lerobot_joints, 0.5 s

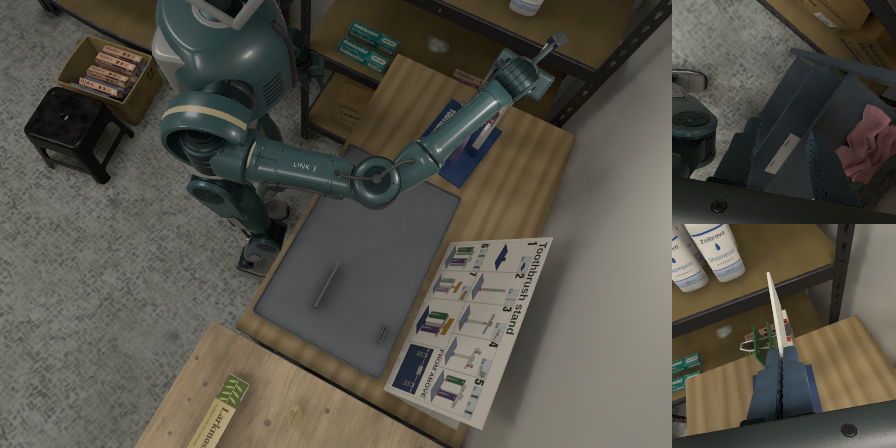R joints 93 10 -72 58 -86 56 -15, 647 84 1233, 40 69 -61, 87 -49 2, 2. L joints -54 12 7 125 9 -55 97, 163 308 750, 31 6 -95, 95 6 31, 40. Torso joints 477. Base. Camera 291 -621 2002, 1 35 -94, 99 15 7
{"right_j1.pos": 93.0, "right_j2.pos": 9.5, "right_j3.pos": -72.4, "right_j4.pos": 58.5, "right_j5.pos": -85.8, "right_j6.pos": 55.5, "right_j7.pos": -15.0, "right_grip.pos": 2, "left_j1.pos": -53.5, "left_j2.pos": 12.1, "left_j3.pos": 7.4, "left_j4.pos": 125.4, "left_j5.pos": 9.3, "left_j6.pos": -54.7, "left_j7.pos": 96.8, "left_grip.pos": 37, "t1.pos": 477.2, "forward.pos": 0.0, "left.pos": 0.0, "turn_left.pos": 0.0}

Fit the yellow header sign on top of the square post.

{"right_j1.pos": 96.3, "right_j2.pos": 2.6, "right_j3.pos": -74.0, "right_j4.pos": 47.3, "right_j5.pos": -84.6, "right_j6.pos": 62.5, "right_j7.pos": -17.7, "right_grip.pos": 0, "left_j1.pos": -53.5, "left_j2.pos": 12.0, "left_j3.pos": 7.4, "left_j4.pos": 125.4, "left_j5.pos": 9.3, "left_j6.pos": -54.7, "left_j7.pos": 96.8, "left_grip.pos": 37, "t1.pos": 477.2, "forward.pos": -0.1, "left.pos": 0.1, "turn_left.pos": 0.0}
